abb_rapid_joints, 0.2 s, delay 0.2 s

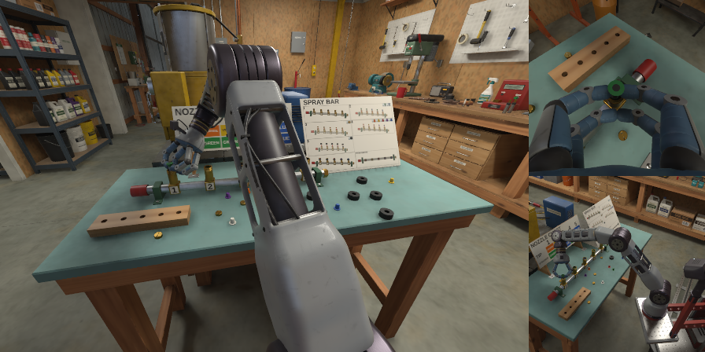R joints 24 40 70 38 95 -39, 912 -100 82, -7 71 -71, 99 15 5, 8, tips 18 -13 130, 18 11 131, -18 6 129, -18 -6 129. Torso joints 225. Base. Head -47 27. Camera 312 123 366, 61 -65 -46, -73 -68 0
MoveAbsJ [24.5,39.5,70.1,38.2,95.5,-39.1], vmax, fine, tool0;
g_MoveTo 7.8;
Set_thumb [18.4,-13.0,130.0];
Set_index [18.4,10.7,130.8];
Set_middle [-18.4,6.3,129.4];
Set_ring [-18.4,-6.3,129.4];
Set_torso [224.6];
Set_base [0.0,0.0,0.0];
Set_head [-46.8,27.5];

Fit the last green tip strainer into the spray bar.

MoveAbsJ [24.5,39.5,70.2,38.1,95.3,-39.3], vmax, fine, tool0;
g_MoveTo 11.8;
Set_thumb [18.1,-15.3,129.7];
Set_index [18.4,12.6,130.4];
Set_middle [-18.4,9.3,129.7];
Set_ring [-18.4,-9.3,129.7];
Set_base [-0.1,-0.1,0.0];
